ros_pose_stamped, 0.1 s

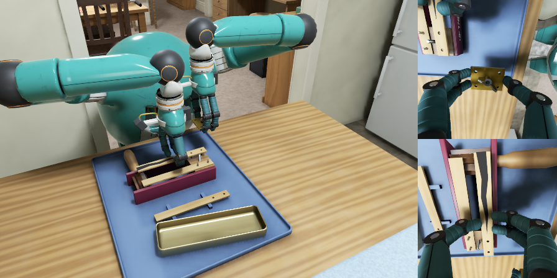R 467 -109 58, 0 -1 -100, -100 5 0, 14, tips 0 -17 130, 12 14 130, -12 14 130. L 388 11 90, 1 -1 -100, -100 5 -1, 53, tips 0 35 145, 12 -35 147, -12 -35 146. Base. Camera 1054 -324 531, -73 39 -56, 48 88 -1
right_pose: {position: {x: 0.4670, y: -0.1086, z: 0.0579}, orientation: {x: 0.690, y: -0.724, z: 0.001, w: 0.003}}
right_gripper: {position: 0.0139}
right_thumb: {thumb_x: 0.0000, thumb_y: -0.0170, thumb_z: 0.1296}
right_index: {index_x: 0.0115, index_y: 0.0139, index_z: 0.1304}
right_middle: {middle_x: -0.0115, middle_y: 0.0141, middle_z: 0.1303}
left_pose: {position: {x: 0.3881, y: 0.0115, z: 0.0905}, orientation: {x: 0.688, y: -0.725, z: 0.005, w: 0.000}}
left_gripper: {position: 0.0532}
left_thumb: {thumb_x: 0.0000, thumb_y: 0.0351, thumb_z: 0.1453}
left_index: {index_x: 0.0115, index_y: -0.0351, index_z: 0.1466}
left_middle: {middle_x: -0.0115, middle_y: -0.0352, middle_z: 0.1464}
base: {forward: 0.0000, left: 0.0000, turn_left: 0.000}

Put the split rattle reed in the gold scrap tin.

right_pose: {position: {x: 0.4739, y: -0.1084, z: 0.0725}, orientation: {x: 0.688, y: -0.726, z: -0.001, w: 0.001}}
right_gripper: {position: 0.0000}
right_thumb: {thumb_x: 0.0000, thumb_y: -0.0109, thumb_z: 0.1263}
right_index: {index_x: 0.0115, index_y: 0.0087, index_z: 0.1278}
right_middle: {middle_x: -0.0115, middle_y: 0.0094, middle_z: 0.1281}
left_pose: {position: {x: 0.3882, y: 0.0116, z: 0.0911}, orientation: {x: 0.689, y: -0.725, z: 0.005, w: 0.000}}
left_gripper: {position: 0.0388}
left_thumb: {thumb_x: 0.0000, thumb_y: 0.0235, thumb_z: 0.1432}
left_index: {index_x: 0.0115, index_y: -0.0256, index_z: 0.1454}
left_middle: {middle_x: -0.0115, middle_y: -0.0270, middle_z: 0.1453}
